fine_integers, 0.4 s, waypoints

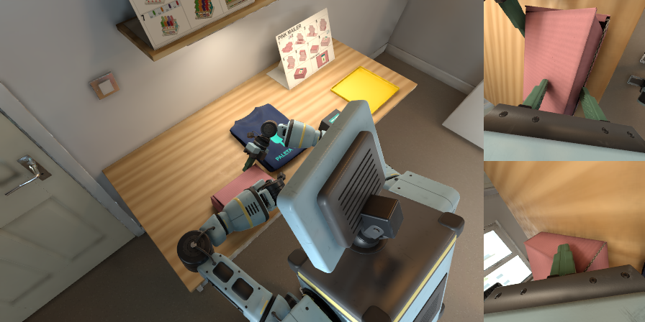R 610 -61 63, -10 72 -68, -10 -69 -72, 0. L 464 16 112, 43 0 -90, -90 0 -43, 62. Base. Camera 160 356 1090, 41 -35 -84, -66 -75 0
61045,-6100,6347,-23288,635,1703,0,46444,1598,11169,-19750,19761,-4383,6174,0,0,0

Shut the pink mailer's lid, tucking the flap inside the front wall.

61049,-6088,6339,-23288,630,1724,25,44704,1620,9712,-21059,21070,-2204,8474,-4,-8,1
